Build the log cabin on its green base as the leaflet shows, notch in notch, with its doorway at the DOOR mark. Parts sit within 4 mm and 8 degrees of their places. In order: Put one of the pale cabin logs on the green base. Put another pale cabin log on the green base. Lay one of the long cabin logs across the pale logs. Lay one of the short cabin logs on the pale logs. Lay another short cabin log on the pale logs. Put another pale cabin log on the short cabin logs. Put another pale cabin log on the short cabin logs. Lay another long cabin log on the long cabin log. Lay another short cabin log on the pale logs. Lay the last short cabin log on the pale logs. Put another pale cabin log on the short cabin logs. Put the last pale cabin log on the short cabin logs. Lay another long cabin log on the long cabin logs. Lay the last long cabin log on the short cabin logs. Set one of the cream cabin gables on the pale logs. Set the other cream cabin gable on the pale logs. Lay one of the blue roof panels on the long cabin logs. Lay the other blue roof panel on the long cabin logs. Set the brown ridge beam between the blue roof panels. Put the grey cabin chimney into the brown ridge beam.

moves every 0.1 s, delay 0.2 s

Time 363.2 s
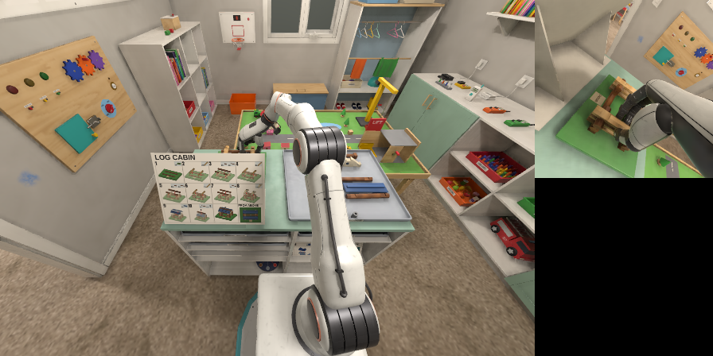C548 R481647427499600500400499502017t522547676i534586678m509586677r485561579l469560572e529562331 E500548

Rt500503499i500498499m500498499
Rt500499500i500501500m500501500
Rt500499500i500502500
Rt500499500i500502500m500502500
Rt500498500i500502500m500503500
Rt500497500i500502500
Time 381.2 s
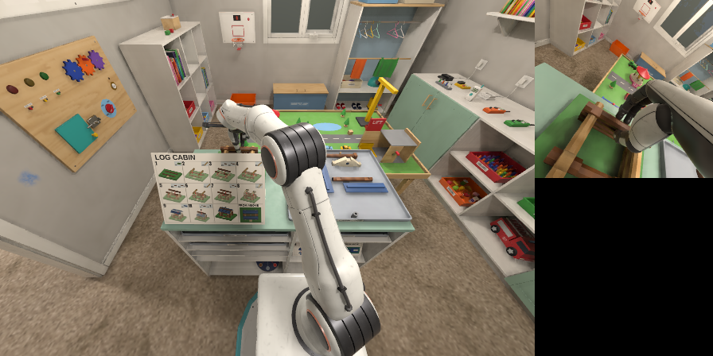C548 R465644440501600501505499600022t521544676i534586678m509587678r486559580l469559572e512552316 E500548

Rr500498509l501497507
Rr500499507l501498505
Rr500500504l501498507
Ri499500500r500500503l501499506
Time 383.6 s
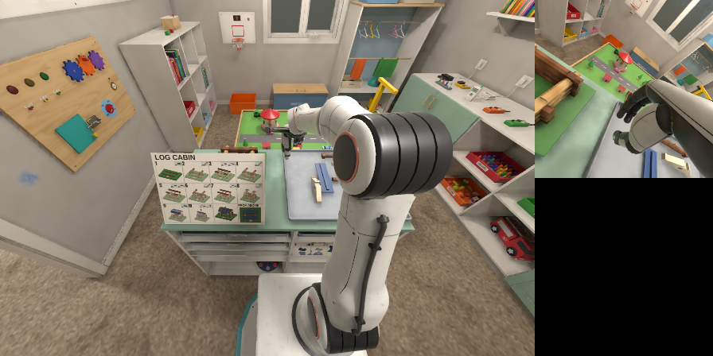C548 R525640424500600501504499600029t521541676i533592678m509591678r486557593l470555585e537534294 E500548

R550507486
R551507486
R551507486
R550507486500499499500
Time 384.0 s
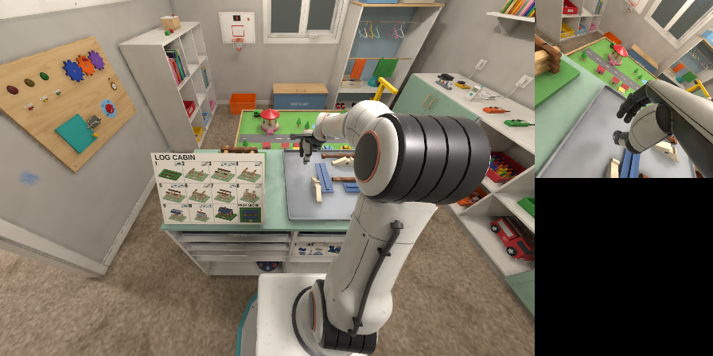C548 R550643417500600500503500600029t521541676i533592678m509591678r486557593l470555585e542533292 E500548

R551508485
R551507486
R551507486
R551508486
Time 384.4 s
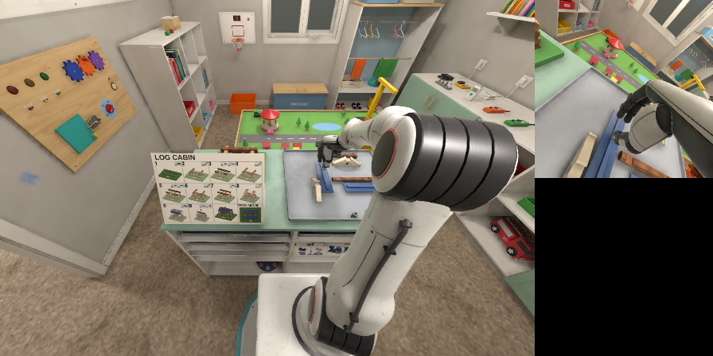C548 R573647411500600501502499600029t521541676i533592678m509591678r486557593l470555585e548533291 E500548

R550508486
R548507487500499500500
R540505489
R529504491
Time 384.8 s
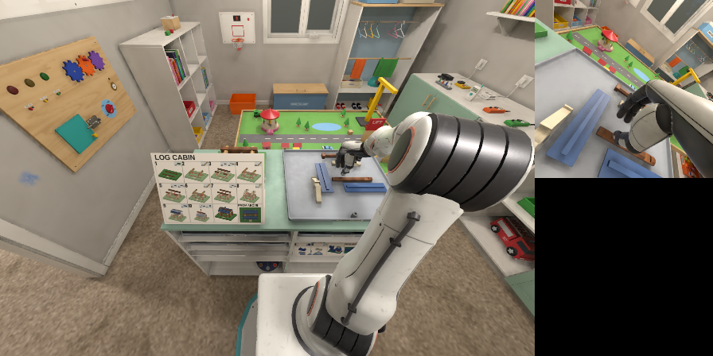C548 R595651405500600501502499600029t521541676i533592678m509591678r486557593l470555585e555535293 E500548

R514501495
R504499498
hold
hold
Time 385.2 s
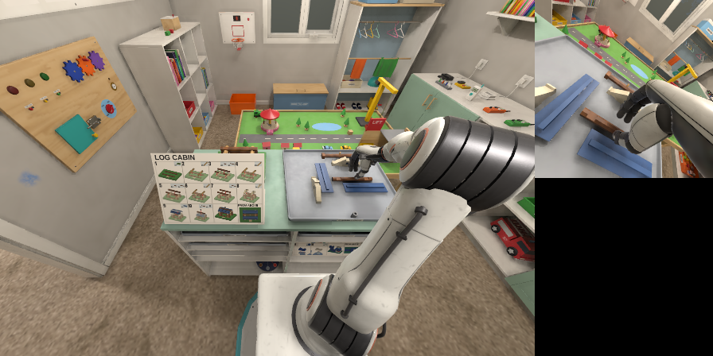C548 R608653401499600501501499600029t521541676i533592678m509591678r486557593l470555585e561537295 E500548

hold
hold
R499499500
R498500500
hold
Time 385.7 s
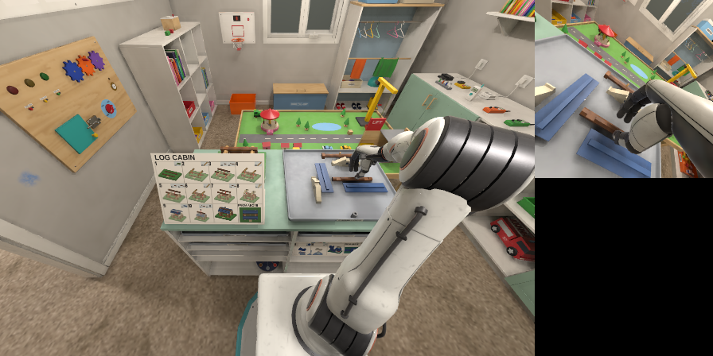C548 R608652401500600501501499600029t521541676i533592678m509591678r486557593l470555585e561537295 E500548

hold
hold
Rt500505500i500494500m500495500
Rt500511500m500490500
Ri500494499m500495500
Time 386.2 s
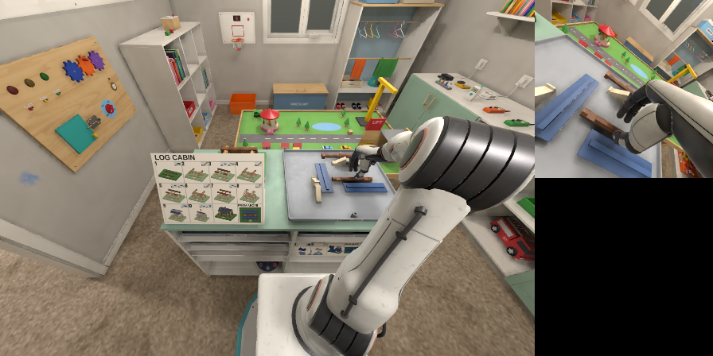C548 R608653401500600501501499600029t521541676i533591678m509591678r486557593l470555585e561537295 E500548

Rt500504500i500494500m500495500
Ri500498500m500499500
Rt500504498i500497499m500496499r500500499l501500498
Rt500501500i500498500m500499500r500500501l501500500
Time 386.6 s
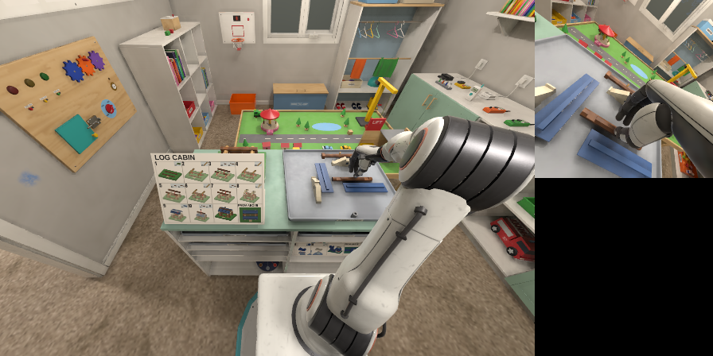C548 R608653401500600501501499600012t521551676i533584678m509584678r486557593l470555585e561537295 E500548

Rt500505499i500496499m500497499r500500498l500501498
Rt501509497i499494498m500496498r500500496l500500496
Rt500498501i500501501m500501501r500500501l500500501
Ri501503501
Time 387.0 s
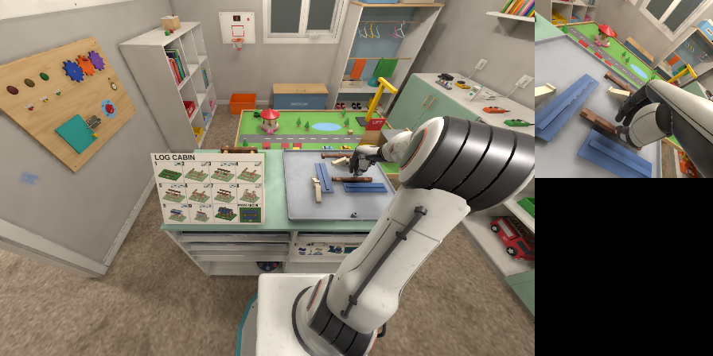C548 R608653401500600501501499600003t522555675i533579677m509580677r486557592l470556583e561537295 E500548

hold
Ri500501500
hold
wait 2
R500502499
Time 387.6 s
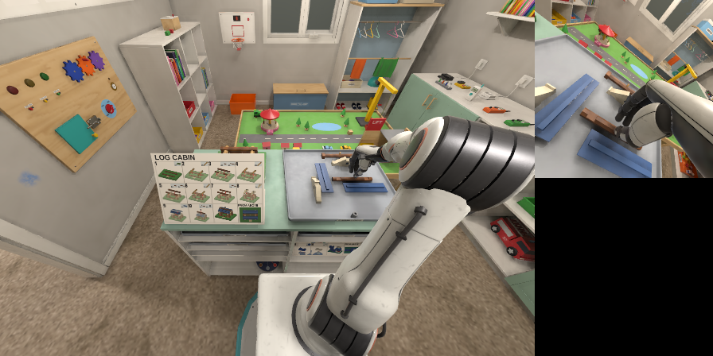C548 R608653401500600501501499600009t521552677i534581678m509581678r486557594l470555585e561537295 E500548

R500509499
R499514499
R499516499
R501512501
R504506506
